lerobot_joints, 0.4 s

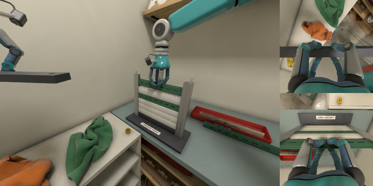R joints 99 41 -104 70 115 -70 50, 565 -188 244, 1 3 -100, 99 -15 1, 11, tips 0 -13 122, 13 0 123, 0 12 122, -12 0 122. L joints 85 65 -64 119 -77 94 9, 383 217 338, 1 -1 -100, 44 -90 1, 37, tips 0 25 122, 25 0 122, 0 -25 122, -24 0 122. Torso joints 512. Base. Head -12 21. Camera 168 -19 365, 91 -19 -36, -20 -98 0
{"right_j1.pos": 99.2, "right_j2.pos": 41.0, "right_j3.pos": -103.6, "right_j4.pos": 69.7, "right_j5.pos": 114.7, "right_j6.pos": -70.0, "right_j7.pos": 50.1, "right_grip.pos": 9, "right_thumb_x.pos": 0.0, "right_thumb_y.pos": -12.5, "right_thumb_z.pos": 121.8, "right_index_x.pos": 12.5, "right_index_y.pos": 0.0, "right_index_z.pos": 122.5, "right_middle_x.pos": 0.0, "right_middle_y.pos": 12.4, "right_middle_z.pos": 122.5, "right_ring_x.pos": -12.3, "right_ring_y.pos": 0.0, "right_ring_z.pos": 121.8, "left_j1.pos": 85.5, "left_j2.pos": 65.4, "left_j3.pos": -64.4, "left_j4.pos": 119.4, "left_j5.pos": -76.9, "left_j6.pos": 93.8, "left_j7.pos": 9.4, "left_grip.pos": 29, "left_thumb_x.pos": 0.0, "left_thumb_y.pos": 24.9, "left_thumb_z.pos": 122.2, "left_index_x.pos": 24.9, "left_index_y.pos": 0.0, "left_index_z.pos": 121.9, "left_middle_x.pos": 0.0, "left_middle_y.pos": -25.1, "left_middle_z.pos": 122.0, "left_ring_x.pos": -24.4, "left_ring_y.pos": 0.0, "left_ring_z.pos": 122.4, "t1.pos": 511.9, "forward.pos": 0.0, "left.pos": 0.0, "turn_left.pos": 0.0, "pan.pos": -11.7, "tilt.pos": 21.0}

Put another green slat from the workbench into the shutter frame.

{"right_j1.pos": 97.9, "right_j2.pos": 40.3, "right_j3.pos": -103.6, "right_j4.pos": 69.1, "right_j5.pos": 114.0, "right_j6.pos": -69.1, "right_j7.pos": 50.2, "right_grip.pos": 0, "right_thumb_x.pos": 0.5, "right_thumb_y.pos": 3.9, "right_thumb_z.pos": 111.6, "right_index_x.pos": -14.6, "right_index_y.pos": 0.0, "right_index_z.pos": 102.5, "right_middle_x.pos": 3.0, "right_middle_y.pos": -13.5, "right_middle_z.pos": 105.0, "right_ring_x.pos": 10.7, "right_ring_y.pos": 0.0, "right_ring_z.pos": 106.8, "left_j1.pos": 85.6, "left_j2.pos": 65.3, "left_j3.pos": -64.3, "left_j4.pos": 119.2, "left_j5.pos": -76.8, "left_j6.pos": 93.9, "left_j7.pos": 9.4, "left_grip.pos": 17, "left_thumb_x.pos": -1.0, "left_thumb_y.pos": 4.9, "left_thumb_z.pos": 112.2, "left_index_x.pos": 1.9, "left_index_y.pos": 7.0, "left_index_z.pos": 109.9, "left_middle_x.pos": -9.0, "left_middle_y.pos": -3.1, "left_middle_z.pos": 111.1, "left_ring_x.pos": 5.7, "left_ring_y.pos": 7.0, "left_ring_z.pos": 105.4, "t1.pos": 511.9, "forward.pos": 0.0, "left.pos": 0.0, "turn_left.pos": 0.0, "pan.pos": -11.7, "tilt.pos": 21.0}
